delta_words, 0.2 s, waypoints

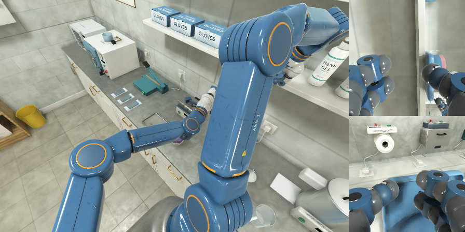R 379 365 518, -13 93 34, -62 -34 71, 17, tips 0 -21 116, 15 19 117, -15 19 117. L 170 462 512, 56 3 83, 2 -100 3, 33, tips 0 29 116, 15 -27 117, -15 -27 117. Camera 1021, 0 76 65, 100 0 0

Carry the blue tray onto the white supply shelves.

R left 28 down 13 away 3 cw 3 tipright 6t500500500i500500499m500500501 L right 1 tipaway 0 close 1t500500500i500500500m500499500
